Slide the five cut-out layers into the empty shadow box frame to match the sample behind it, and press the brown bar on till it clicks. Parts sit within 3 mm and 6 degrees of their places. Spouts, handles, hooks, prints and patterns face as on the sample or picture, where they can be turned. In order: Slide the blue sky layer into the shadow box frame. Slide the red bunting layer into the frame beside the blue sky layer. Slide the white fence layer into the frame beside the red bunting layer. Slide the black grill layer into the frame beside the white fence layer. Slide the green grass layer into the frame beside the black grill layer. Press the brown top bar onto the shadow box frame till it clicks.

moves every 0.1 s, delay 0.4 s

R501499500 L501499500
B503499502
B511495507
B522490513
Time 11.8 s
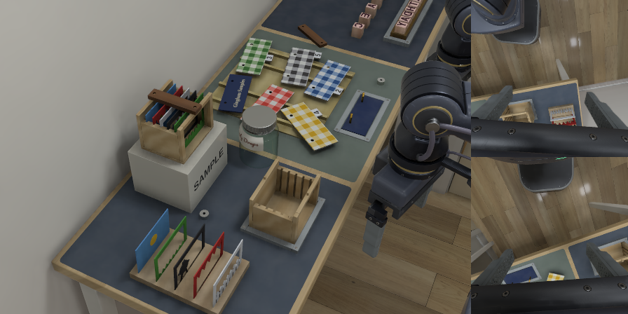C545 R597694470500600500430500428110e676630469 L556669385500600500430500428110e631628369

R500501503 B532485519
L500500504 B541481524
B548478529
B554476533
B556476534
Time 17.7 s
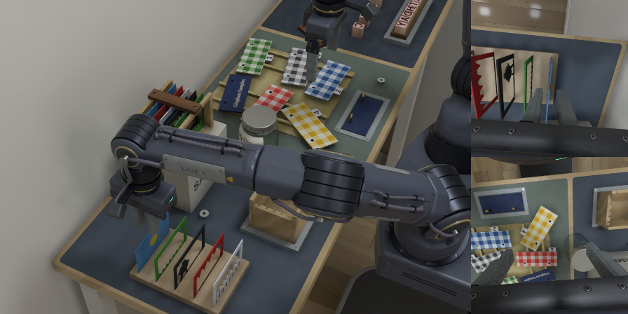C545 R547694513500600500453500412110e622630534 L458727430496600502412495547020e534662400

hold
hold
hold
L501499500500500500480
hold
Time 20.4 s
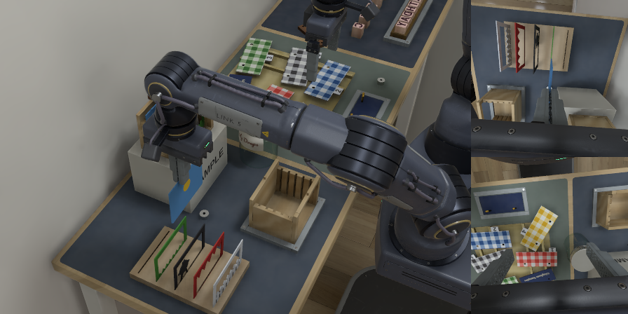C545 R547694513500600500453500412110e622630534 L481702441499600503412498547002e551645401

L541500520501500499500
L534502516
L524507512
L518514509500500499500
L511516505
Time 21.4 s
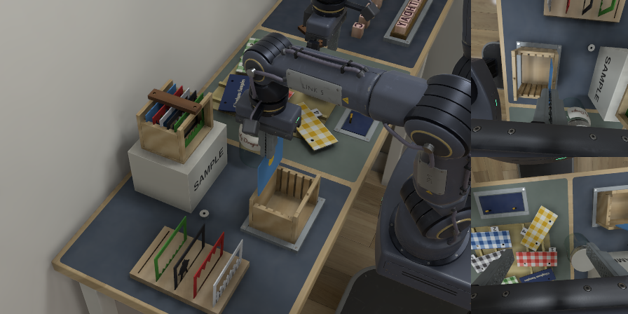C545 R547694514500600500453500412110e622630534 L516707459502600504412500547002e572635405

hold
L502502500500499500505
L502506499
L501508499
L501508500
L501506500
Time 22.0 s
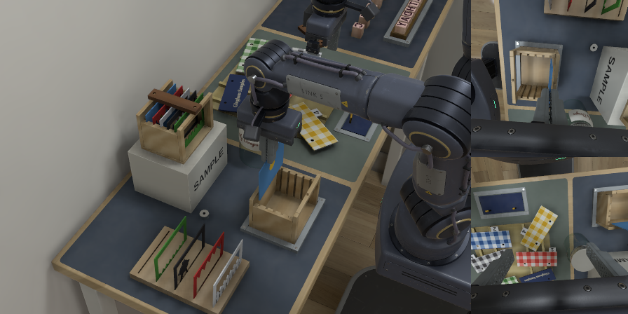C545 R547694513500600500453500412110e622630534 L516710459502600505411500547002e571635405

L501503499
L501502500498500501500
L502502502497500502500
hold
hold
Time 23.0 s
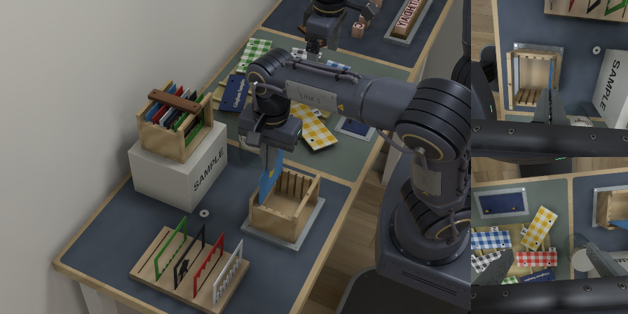C545 R547694513500600500453500412110e622630534 L517715459501600502411500546002e569636405

L502522500
L501516500
L501512500e489506497
L501508501
L501505500
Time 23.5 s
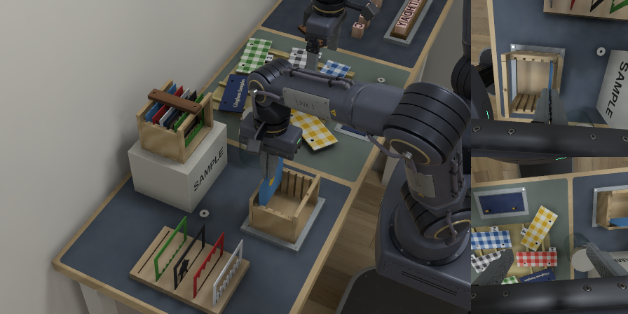C545 R547694514500600500453500412110e622630534 L517723460500600499412500547002e565637404

hold
hold
hold
L502499500500500500512
hold
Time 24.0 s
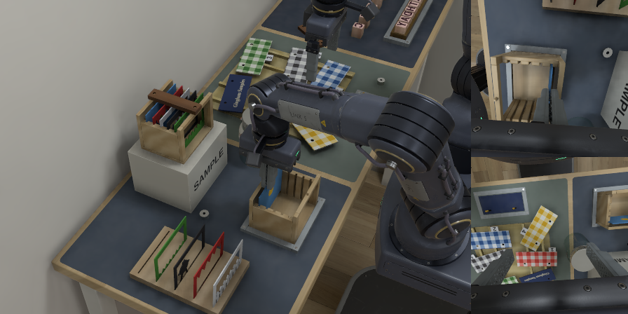C545 R547694513500600500453500412110e622630534 L517730460500600500412500547002e560640403

hold
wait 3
L501496500
L501491500
L498483497
L494476490
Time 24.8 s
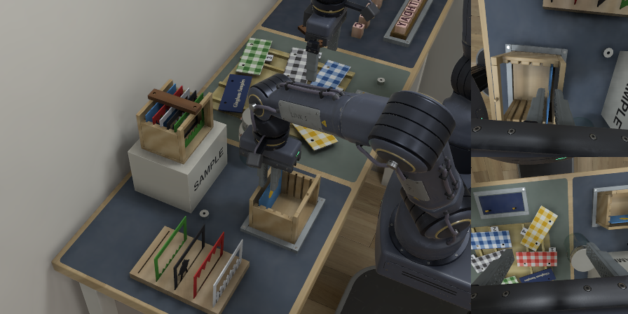C545 R547694513500600500453500412110e622630534 L517730460500600500412500547014e560640403

L486478478
L477488465500500501500
L471497458501500502500
L469499455501500503500
L470499456501500503500
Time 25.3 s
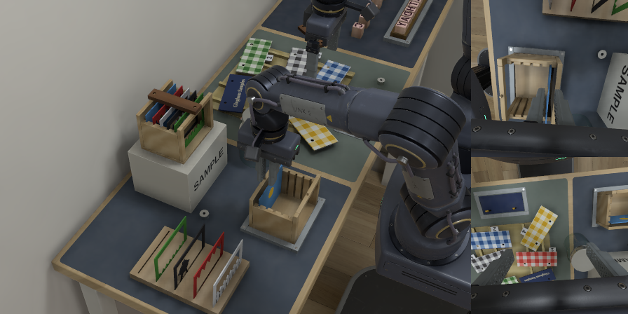C545 R547694514500600500453500412110e622630534 L515722456500600500412500547014e567637403

L470499456501500502500
L471500458501500502500
L473501460501500502500
L480507470500500502500e489511488
L488518482
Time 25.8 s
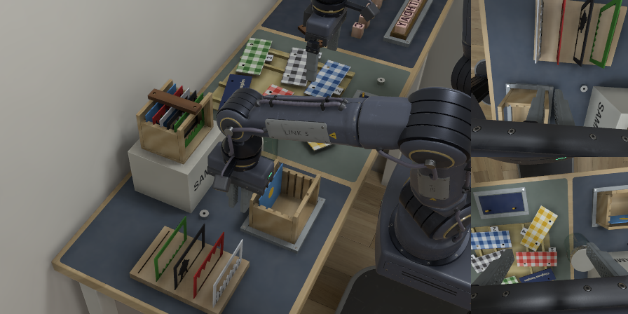C545 R547694513500600500453500412110e622630534 L498720433497600502412496547014e568638401

L495523492
L499520498
L501514501
L502511502
L501507501
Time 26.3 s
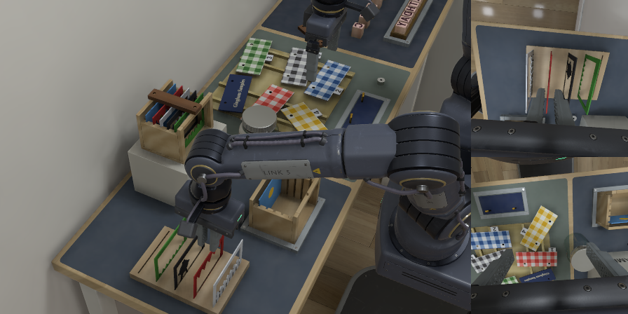C545 R547694513500600500453500412110e622630534 L487726417495600503412494547014e561643395

hold
hold
hold
L502499500500499500486
hold
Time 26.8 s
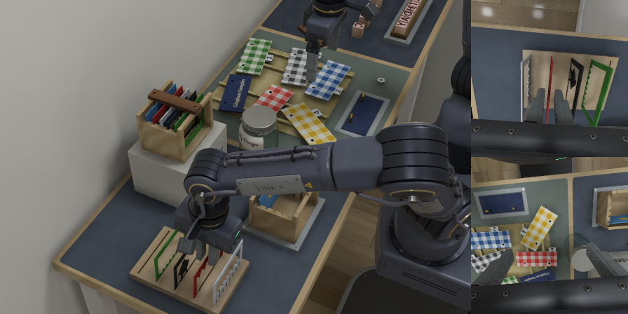C545 R547694513500600500453500412110e622630534 L487733417494600503412494547014e560645394

hold
hold
hold
hold
L501496501
L502491501
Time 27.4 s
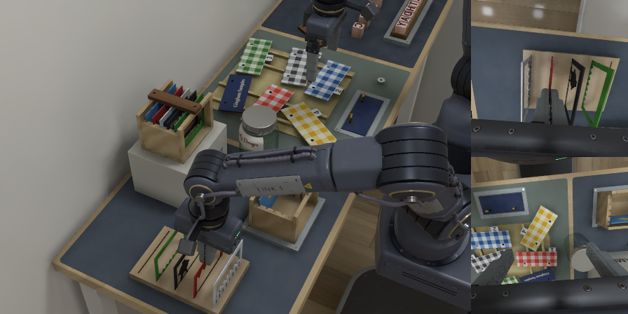C545 R547694513500600500453500412110e622630534 L487733416494600503411494546002e560645394

L502481500
L502470500500500499500
L502460501
L503453503501501499500
L509453510501501498500
L519461520500500498500
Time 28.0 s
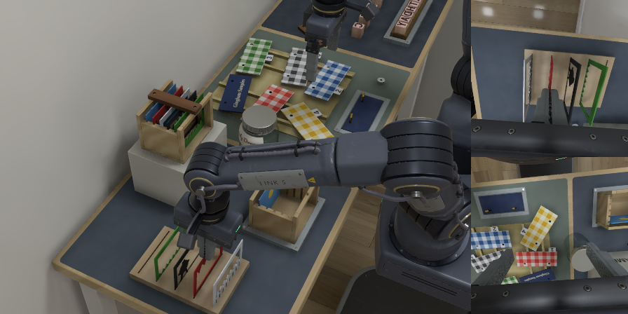C545 R547694513500600500453500412110e622630534 L487725416495600503411494546002e562642396

L527473530500500498500
L533486538500500498500
L534496541500500498500
L535499542501500498500
L534500541501500498500
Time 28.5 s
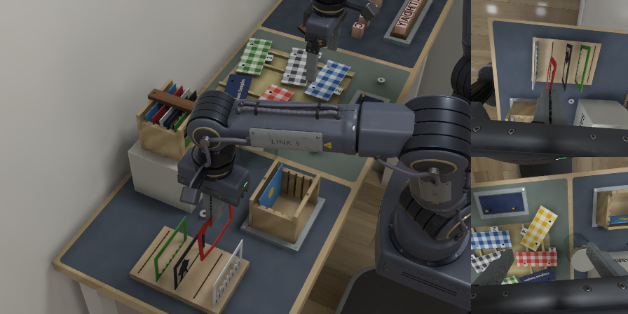C545 R547694513500600500453500412110e622630534 L494704425498600504412496547001e570637402

L533499539
L530500534501500498500
L525502528
L518507521
L513513515
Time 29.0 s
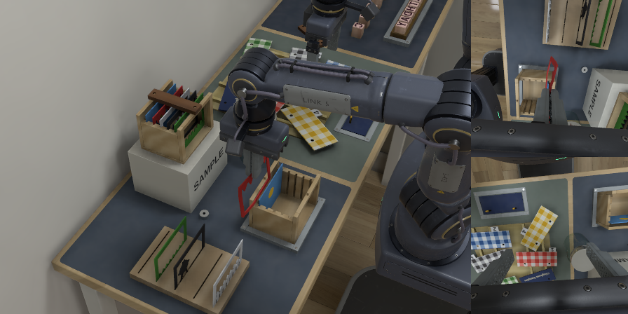C545 R547694513500600500453500412110e622630534 L512703447501600504411499547001e579633407

L509516509
L504515505
L502510501
hold
hold
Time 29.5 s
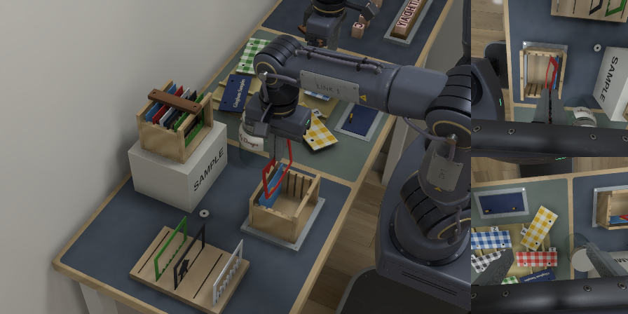C545 R547694513500600500453500412110e622630534 L521708458502600505411500546001e578633407

hold
L501499500500500500509
hold
hold
hold
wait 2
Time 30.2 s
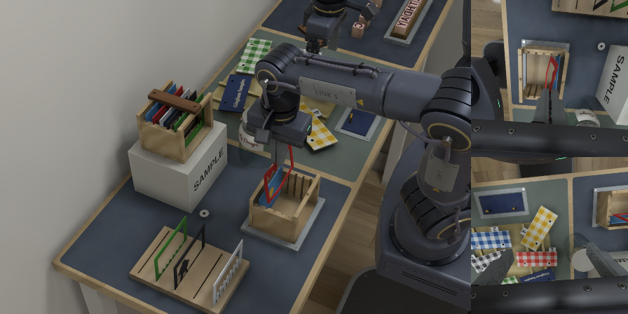C545 R547694513500600500453500412110e622630534 L521711458503600505411500546001e577633406

hold
hold
hold
L501500500
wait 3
L501500500500500501505
L501500500500499501500
L502500500501499502500
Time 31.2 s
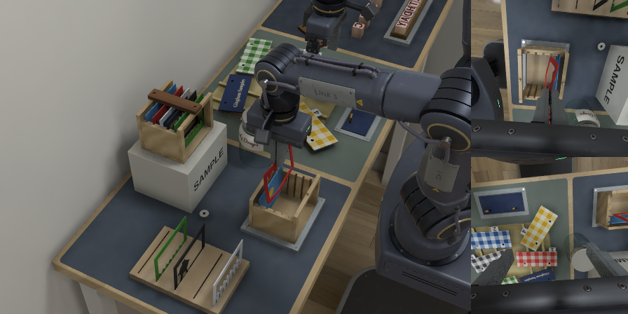C545 R547694513500600500453500412110e622630534 L521711458503600505411500547002e577633406

L503501499502498503500
L503501499502498504500
L503501499502498504500
L502501499502497504500e516496508
L502502499502498504500
L502501499501499503500
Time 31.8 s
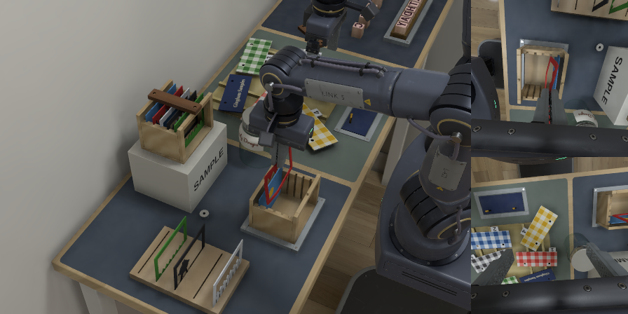C545 R547694513500600500453500412110e622630534 L521712458498600507410495544002e582632408

hold
hold
L501501500
L502502500501499500500
L502504500
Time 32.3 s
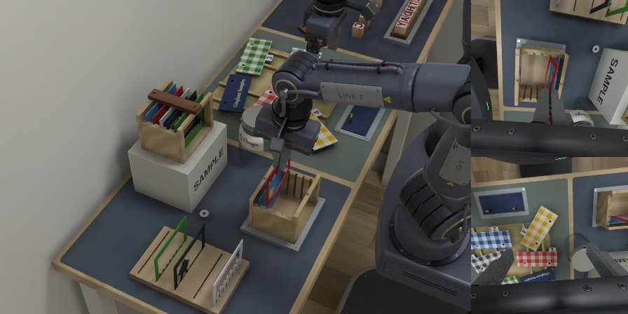C545 R547694514500600500453500412110e622630534 L522713458492599509410489541002e588630411

L501506500
L501505499
L501503499
L502502500498500501500
L502502502497500502500
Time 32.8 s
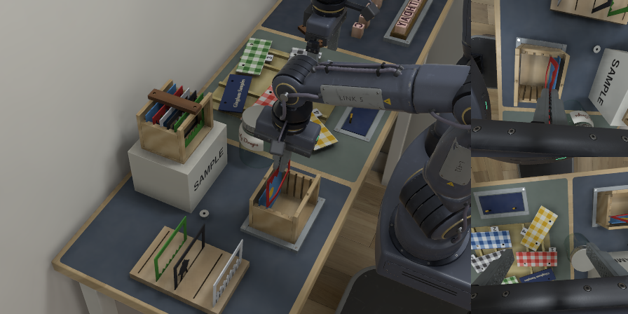C545 R547694514500600500453500412110e622630534 L522715458492599510409489540002e588630411

hold
L502500501499500501500
hold
L501499500
L501499500
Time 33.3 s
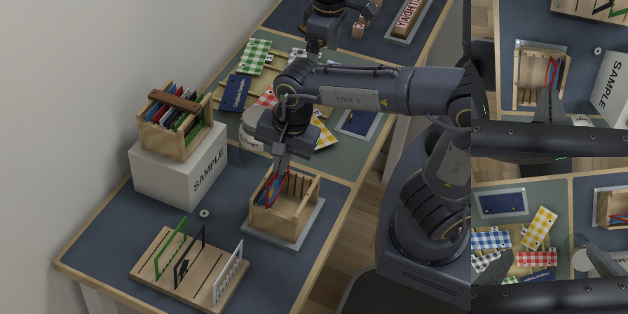C545 R547694514500600500453500412110e622630534 L522717458491599508409489541002e586631410

L502504500499500500500
L503509501
L502515501499501500500
L502520501
L502521501
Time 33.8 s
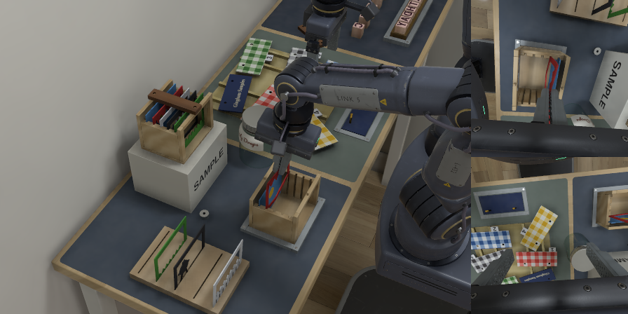C545 R547694514500600500453500412110e622630534 L522717458490599506409489541002e585631409

L502520500
L501515500
L501510500
L501509500
L501507500
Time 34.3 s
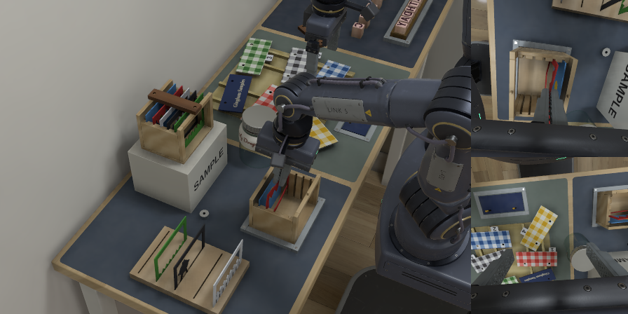C545 R547694514500600500453500412110e622630534 L522728458491599505410489542002e577633406

L501503500
L502502500500500500500
hold
hold
L502500500500500500514
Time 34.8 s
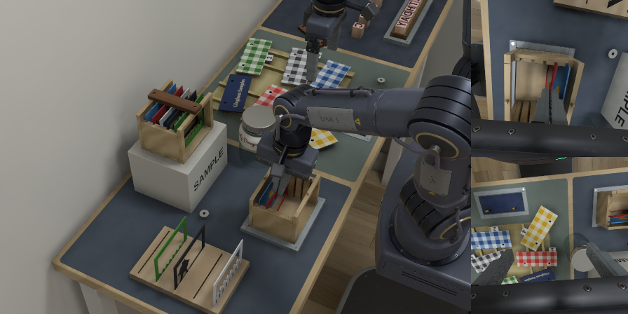C545 R547694513500600500453500412110e622630534 L522732458490599505410489542002e573635405

hold
hold
hold
hold
hold
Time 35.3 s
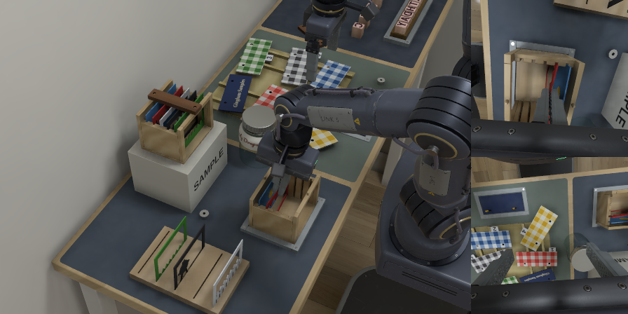C545 R547694514500600500453500412110e622630534 L522732458490599504410489542002e573635404

L501495500
L501488499
L499478498
L497472494
L490477480500500499500
L481485465
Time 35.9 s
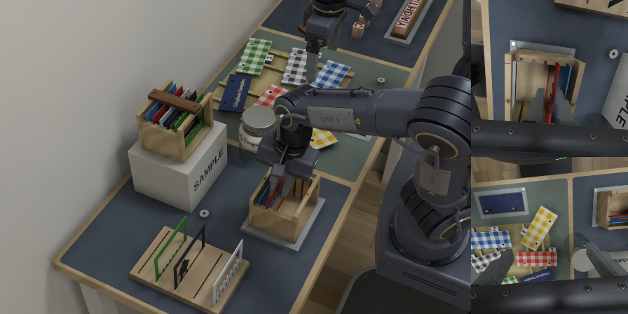C545 R547694513500600500453500412110e622630534 L522731458490599505410489542016e575634405

L476493458499501498500
L476498457499502498500
L476500456499502499500
L476500456498502499500
L477500457
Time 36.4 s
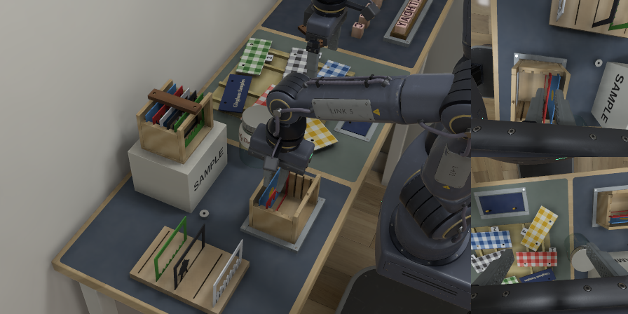C545 R547694514500600500453500412110e622630534 L516720447491599505410490542016e583631409

L476500457499501499500
L479502461499501499500e482510484
L483505468499501499500
L490514480
L496522492
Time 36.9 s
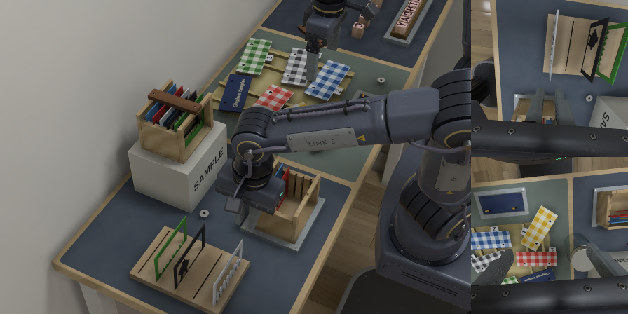C545 R547694513500600500453500412110e622630534 L503721425494600503411493545016e578633406

L500521498
L501515501
L501510501
L501508501
L501504501
